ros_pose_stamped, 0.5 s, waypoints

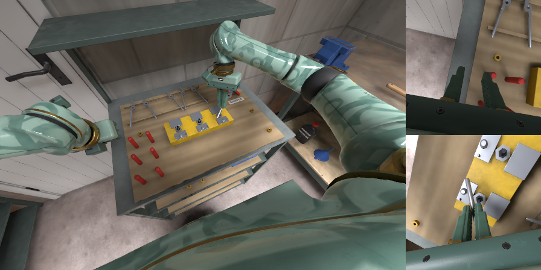R 501 -240 105, -23 3 -97, 74 65 -15, 7. L 474 168 121, 50 2 -87, 5 -100 0, 30. Base. Camera 156 -26 483, 52 -20 -83, -36 -93 0
right_pose: {position: {x: 0.5005, y: -0.2402, z: 0.1053}, orientation: {x: -0.417, y: -0.901, z: 0.034, w: 0.113}}
right_gripper: {position: 0.0071}
left_pose: {position: {x: 0.4740, y: 0.1675, z: 0.1205}, orientation: {x: -0.965, y: -0.024, z: -0.260, w: 0.007}}
left_gripper: {position: 0.0296}
base: {forward: 0.0000, left: 0.0000, turn_left: 0.000}

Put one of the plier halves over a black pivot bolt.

right_pose: {position: {x: 0.4724, y: -0.2305, z: 0.1001}, orientation: {x: -0.247, y: -0.954, z: 0.023, w: 0.169}}
right_gripper: {position: 0.0002}
left_pose: {position: {x: 0.4741, y: 0.1676, z: 0.1204}, orientation: {x: -0.965, y: -0.024, z: -0.260, w: 0.007}}
